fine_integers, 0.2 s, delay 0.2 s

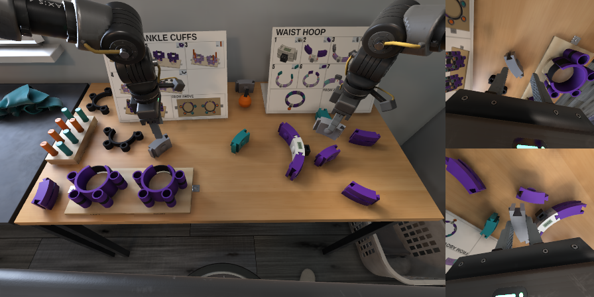R 581 -324 126, 0 0 -100, -83 56 0, 27. L 542 211 129, 0 0 -100, -98 -17 0, 47. Head 2 54. Camera 123 3 611, 59 2 -81, 4 -100 0
58115,-32439,12624,14752,-27703,49,2695,54183,21084,12941,-24050,20168,-5,4738,365,9446

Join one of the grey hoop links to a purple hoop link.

63777,-22402,12544,14940,-27638,66,0,54168,21087,12940,-24056,20169,-7,4738,365,9447
